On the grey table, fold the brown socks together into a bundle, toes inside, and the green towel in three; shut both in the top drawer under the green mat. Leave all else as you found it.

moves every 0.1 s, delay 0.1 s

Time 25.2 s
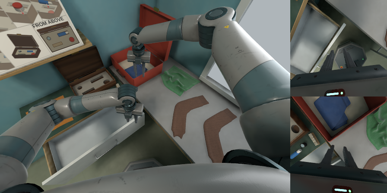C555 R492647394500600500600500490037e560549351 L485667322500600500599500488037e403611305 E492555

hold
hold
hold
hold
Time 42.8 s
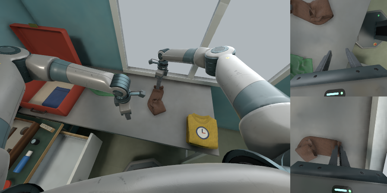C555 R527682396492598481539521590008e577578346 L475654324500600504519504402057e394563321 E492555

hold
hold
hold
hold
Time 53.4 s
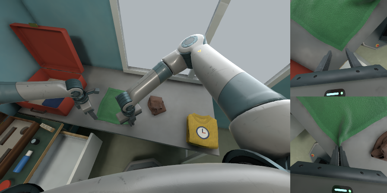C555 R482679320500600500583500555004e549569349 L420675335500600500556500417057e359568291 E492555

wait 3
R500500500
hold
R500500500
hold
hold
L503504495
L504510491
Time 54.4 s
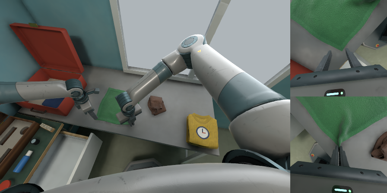C555 R482679320500600500583500555004e549569348 L420675335500600500556500417057e359568291 E492555

L505518488
L505523488e505513502
L504524490
L502522494500500500489
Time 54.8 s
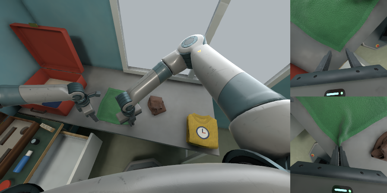C555 R482679320500600500583500555004e549569349 L421681332500600500556500417057e360572291 E492555

L502515497
L502507500500500500490
L503502501
L504503501500500500490
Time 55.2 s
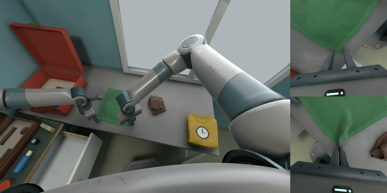C555 R481680320500600500583500555004e549569349 L422685331500600500556500417036e361574291 E492555

L505503501499500500490
L505502501499500500490
L506502501499500500490
L506502501499500500491
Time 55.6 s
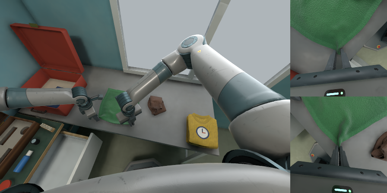C555 R481680320500600500583500555004e549569349 L422685332500600500556500417017e362574292 E492555

L506503501500500500492
L505503500500500500495
L504503500
hold
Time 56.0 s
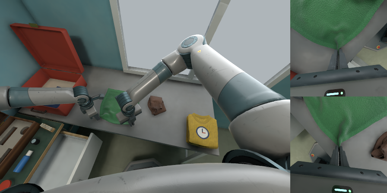C555 R481680320500600500583500555004e549569349 L424685333500600500556500417005e362575293 E492555

L503503499
hold
hold
hold
R501491503500501500500 L497493498499501500500
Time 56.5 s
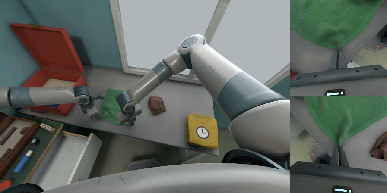C555 R481680320500600500583500555004e549569349 L424685333500600500556500417005e363575294 E492555

R502482509 L493483500499502500500
R504472521 L491470507499502500500
R508465532 L493460516499502500500
R510462541e522465505 L499456529e503472512
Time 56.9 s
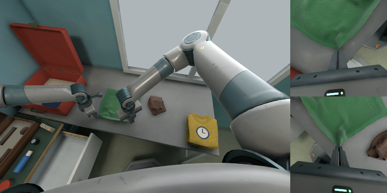C555 R482673325500600500584500555004e552564350 L422678335500600499554499416004e361570292 E492555

R512461547e522466504 L505455540
R513463550e523469503 L510457548
R513465552e523472502 L512459552
R514468554e521478501 L513462554
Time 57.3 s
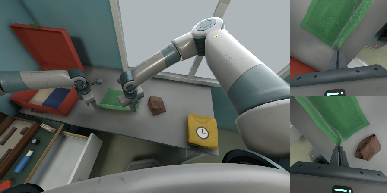C555 R485663339500600500584500554004e558556351 L424667346500600499554499416004e363564297 E492555

R513470555e519481500 L514464557
R514475556e515488500 L514468559
R514482556e512494499 L515473559
R514493555e508503500 L515483560
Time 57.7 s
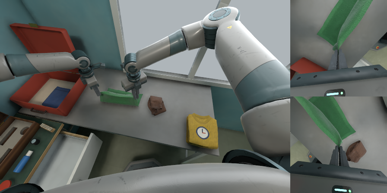C555 R489654359500600500584500555004e565549351 L428655367500600498554498416004e374558308 E492555

R514504553 L514494558
R513513549 L513505555
R512521545 L512516550
R510528537 L511524545
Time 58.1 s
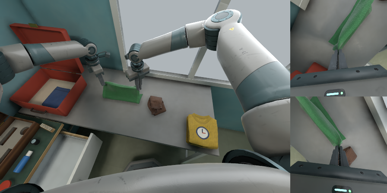C555 R492655373500600499584500554004e566551351 L431655383500600498554498416004e384559315 E492555

R507533528e488527499 L509530537
R504536512 L506535523
R500536498 L502538507
R497532483 L498535490
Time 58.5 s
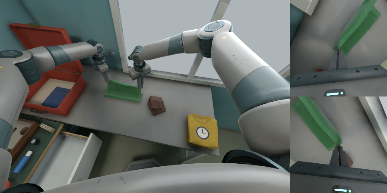C556 R494666381500600500584500554004e564559350 L434665394500600498554498416004e399569322 E492555

R495527474 L494531477e490515492
R494523468 L493525468
R493520466 L492522465
R494519466e492509499 L492519465
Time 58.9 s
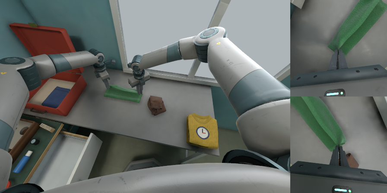C555 R493674373500600501584500554004e563564350 L433674386500600499554499416004e394572319 E492555

R494517467e491508499 L492518465
R494514470e494509498 L493515467
R495512473e495511498 L494513470
R497508481e495507499 L496508479
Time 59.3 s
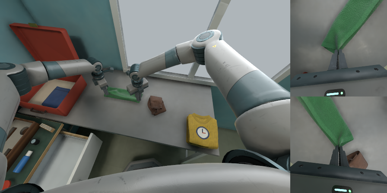C555 R490680364500600500584500555004e561567349 L430680376500600499554499416004e387574314 E492555

Re497506499
L499501495
hold
hold
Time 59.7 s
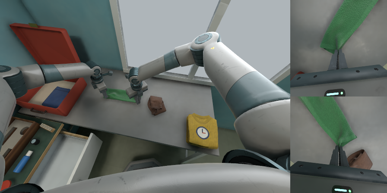C555 R490681361500600500584500555004e561568349 L430682374500600499554499416004e385575313 E492555

R501499498
R501499498500500500516 L500498499501500500516
hold
R502499497500500500533 L498498498500500500533
R503497495 L497497497
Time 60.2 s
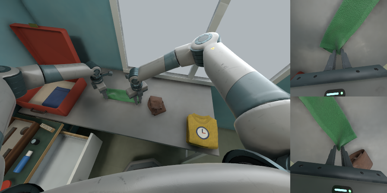C555 R490681361500600500584500555034e561568349 L429682374500600499554499416034e384574313 E492555

R505494494500501500510 L495494495500500500509
R505486494 L495486495
R504479495500502500506 L497479497500498500507
R502476502500512502500e508486502 L500476503499489499500
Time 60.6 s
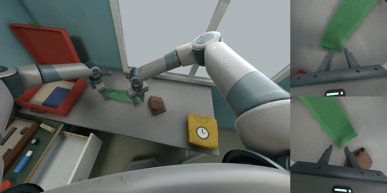C555 R491680359500600500584500554050e562566349 L428680373500600499554499416049e383574312 E492555

R502479509499523504500e513490501 L504478509498477497500
R502486518498535507500e516498500 L508486516497465495500
R502494523498542508500 L511492521496458494500
R501499525498544508500 L512498523496457494500e519509510
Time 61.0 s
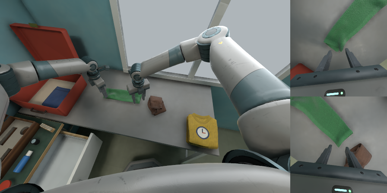C555 R491673362497600500593503537056e566562350 L428674375503600498569496428056e382571312 E492555

R501502523499541507500 L511500522496459494500e519508510
R500501518499534506500 L509501517497466495500
R500501514500525505500 L507500512498474496500
R500500508500516503500 L504499507499484498500
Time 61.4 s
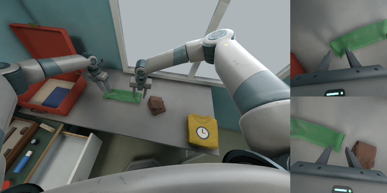C555 R491674369489599501599511492056e571565349 L432673382511599496593489465056e387573315 E492555

hold
R500499501
L501499500
hold
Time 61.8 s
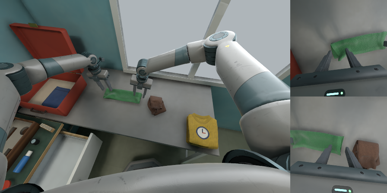C555 R491674371487599503597513479056e572566349 L432673384513599497597486479056e388574315 E492555

R501499499
R501500499
R499505500
R496512502 L500500498
R494520503 L496509497
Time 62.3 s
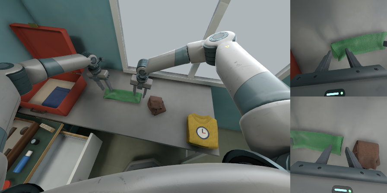C555 R491674372487599503597513479056e572566349 L433674384513599497597487479056e388574315 E492555

R494525503501499501500 L492519495
R496525502 L492528495
R498522500501500501490e492516497 L495529496500500500490
R497514500 L501522496
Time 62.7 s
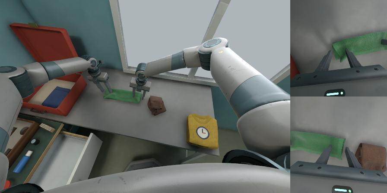C555 R489683373486599503597514479055e569573348 L431681383513599497597486479046e389578314 E492555

R496507500500500500481 L504512497501500500490
R495503500 L506504497
R495503500500500499490 L506501498501500500490
R494502500 L507501498
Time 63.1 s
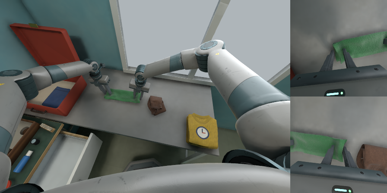C555 R487684374485599503597515479027e567574348 L431684383514599498597486479027e390580315 E492555

R495503500500500499490 L507501498500500500490
R494503501 L508501497
R494503500500500500490 L507501497500500501492
R494503500500500500491 L507501497500500501492
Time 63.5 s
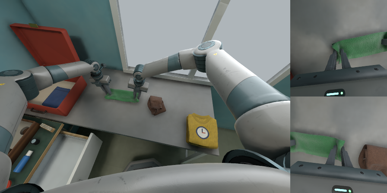C555 R486684374486599503597514479015e565574348 L433684383514599498597486479010e390580315 E492555

R496504499500500500493 L505501498499500501495
R497504499499500500492 L504501498499500500495
R498504499499500500493 L504501498
R498504499500500500493
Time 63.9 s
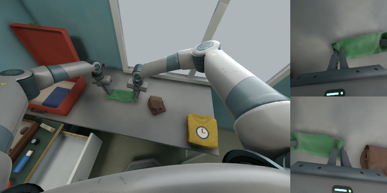C555 R484684375486599503597515479013e563574348 L435684383513599497597487479008e391581316 E492555

R499504499500500500493
hold
hold
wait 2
R500493498 L501490497
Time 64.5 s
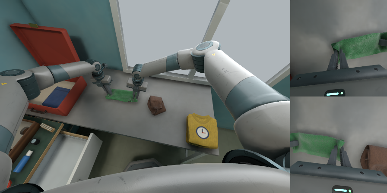C555 R484684375486599503597515479013e563574348 L435684383513599497597486479008e391581316 E492555

R499481496500499499500 L500478495500499500500
R498466495500498500500e503477505 L498463492500498500500e483476497
R496455492500496500500 L495453485500496500500e475469493
R490453484500491500500 L488453468500491500500e462467483
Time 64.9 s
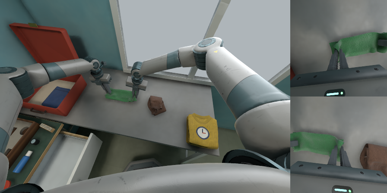C556 R483678373486599503597514480012e564571348 L435677381513599498597486480007e388577314 E492555

R484459475500485500500 L481459449500485500500
R475473467500478500500 L474473431500479500500
R469485463500474500500 L470485419500474500500
R466494461500472500500 L470494413499472499500e442492440
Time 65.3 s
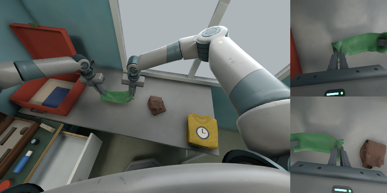C555 R477666365486599500599514500011e562562350 L428665363513599501599487499007e368566301 E492555

R465497461500472500500 L473497413499472499500e448493439
R470498466500475500500 L479498425499476499500
R476498472499480500500 L485499440499481499500
R485499482 L492499462499488500500
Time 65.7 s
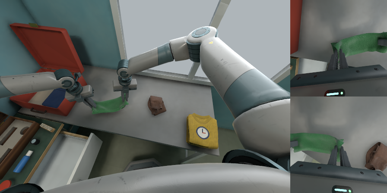C555 R468665355486599497596514525011e555563350 L421664341513599505596486524007e356564287 E492555

L496500480499493500500
R498500497500497501500
hold
R501499499 L501499498
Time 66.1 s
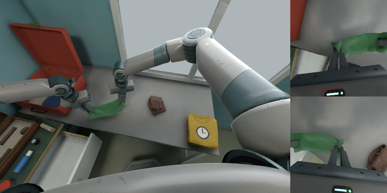C555 R465666352486599495594515532011e551563350 L419665334513599505594486532007e351564279 E492555

hold
hold
hold
B499501505
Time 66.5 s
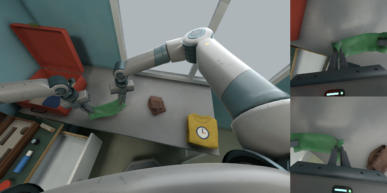C555 R465665352486599495594515532011e551563350 L419665334513599505594486532007e351564280 E492555

B497502515
B495504527
B493506538
B490508548
